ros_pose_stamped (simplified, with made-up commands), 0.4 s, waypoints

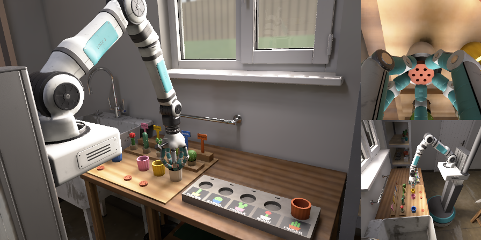R 525 1 851, 0 0 -100, 81 58 0, 31, tips 0 -23 147, 23 -8 146, 14 19 146, -14 19 146, -22 -7 146. Base. Camera -286 -651 1383, 76 57 -31, 58 -81 -7
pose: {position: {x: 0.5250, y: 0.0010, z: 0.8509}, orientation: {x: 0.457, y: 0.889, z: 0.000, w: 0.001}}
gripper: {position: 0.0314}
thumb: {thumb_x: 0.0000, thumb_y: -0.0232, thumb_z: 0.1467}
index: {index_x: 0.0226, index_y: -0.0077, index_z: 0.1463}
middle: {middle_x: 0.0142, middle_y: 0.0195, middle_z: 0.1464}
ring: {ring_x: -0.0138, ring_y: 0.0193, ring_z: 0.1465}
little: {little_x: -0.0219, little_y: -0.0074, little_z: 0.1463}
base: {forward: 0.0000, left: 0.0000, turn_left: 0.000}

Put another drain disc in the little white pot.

pose: {position: {x: 0.5249, y: 0.0010, z: 0.8510}, orientation: {x: 0.457, y: 0.889, z: 0.000, w: 0.001}}
gripper: {position: 0.0317}
thumb: {thumb_x: 0.0000, thumb_y: -0.0243, thumb_z: 0.1468}
index: {index_x: 0.0237, index_y: -0.0077, index_z: 0.1463}
middle: {middle_x: 0.0143, middle_y: 0.0206, middle_z: 0.1465}
ring: {ring_x: -0.0140, ring_y: 0.0204, ring_z: 0.1466}
little: {little_x: -0.0230, little_y: -0.0074, little_z: 0.1464}
